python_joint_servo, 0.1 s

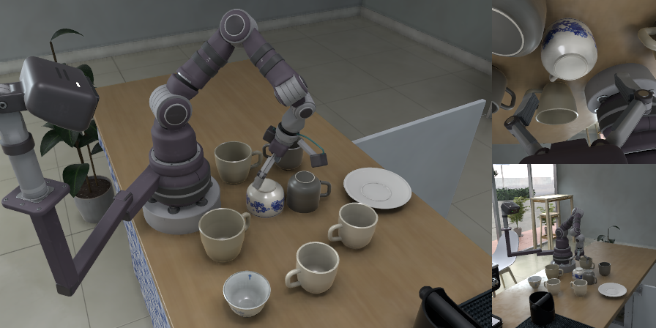R joints -44 41 -50 111 -54 51 -138, 170 69 91, -36 3 -93, -9 -100 0, 92. Camera 395 -651 654, -29 76 -58, 94 35 -1
arm.servo_j([-0.775, 0.717, -0.869, 1.931, -0.938, 0.889, -2.404])
arm.gripper.move(0.092)

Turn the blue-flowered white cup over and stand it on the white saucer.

arm.servo_j([-0.767, 0.803, -0.837, 1.904, -0.940, 0.848, -2.475])
